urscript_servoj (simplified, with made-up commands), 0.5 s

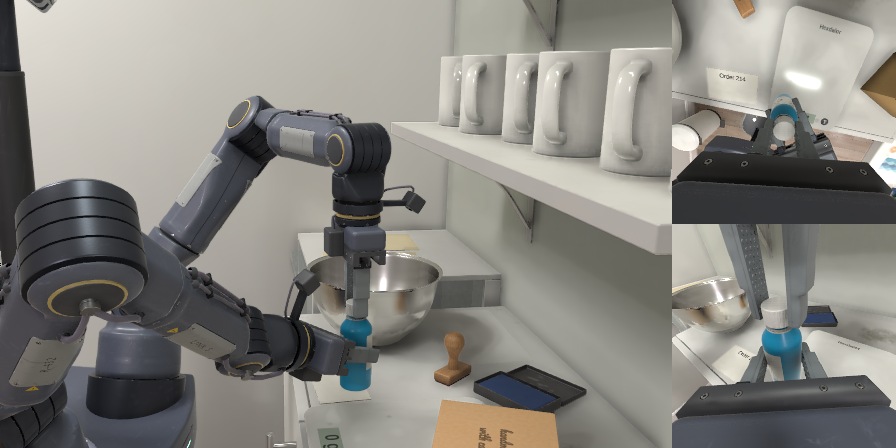R joints 17 38 49 130 1 -27 131, 444 63 125, 58 74 -34, 79 -61 0, 44. L joints 0 32 47 83 -37 90 -107, 441 61 196, 0 0 -100, 39 -92 0, 29. Torso joints 518. Camera 531 -839 526, -13 96 -23, 99 13 1
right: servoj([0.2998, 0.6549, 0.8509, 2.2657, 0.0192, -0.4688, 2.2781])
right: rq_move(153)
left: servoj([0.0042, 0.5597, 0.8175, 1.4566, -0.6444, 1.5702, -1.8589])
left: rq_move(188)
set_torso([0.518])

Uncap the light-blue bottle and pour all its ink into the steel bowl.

right: servoj([0.2973, 0.6540, 0.8495, 2.2640, 0.0218, -0.4671, 2.2776])
right: rq_move(166)
left: servoj([-0.1374, 0.4993, 0.5846, 1.4551, -0.5354, 1.5167, -0.8679])
left: rq_move(202)
